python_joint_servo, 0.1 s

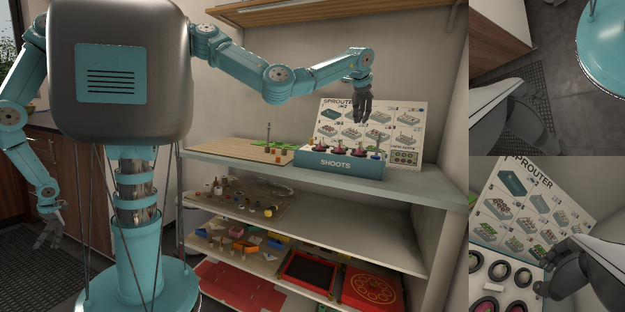R joints -39 40 100 75 58 -79 -21, 16 -798 951, 1 -1 -100, 56 -83 1, 27, tips 15 26 124, 24 68 126, 7 68 125. L joints -17 27 -38 59 -10 -26 49, 28 340 444, -54 17 -83, -84 -1 54, 96, tips 15 12 123, 21 -106 124, 4 -106 125. Torso joints 293. Base. Camera -840 -263 1007, 97 -9 -23, -9 -100 4
right.servo_j([-0.685, 0.703, 1.751, 1.303, 1.019, -1.375, -0.360])
right.gripper.move(0.027)
right.move_thumb(0.015, 0.026, 0.124)
right.move_index(0.024, 0.068, 0.126)
right.move_middle(0.007, 0.068, 0.125)
left.servo_j([-0.293, 0.478, -0.655, 1.023, -0.178, -0.446, 0.860])
left.gripper.move(0.096)
left.move_thumb(0.015, 0.012, 0.123)
left.move_index(0.021, -0.106, 0.124)
left.move_middle(0.004, -0.106, 0.125)
torso.move(0.293)
base.move(0.000, 0.000, 0.000)

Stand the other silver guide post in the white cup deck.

right.servo_j([-0.650, 0.626, 1.697, 1.509, 1.087, -1.451, -0.374])
left.servo_j([-0.293, 0.479, -0.655, 1.023, -0.177, -0.446, 0.859])
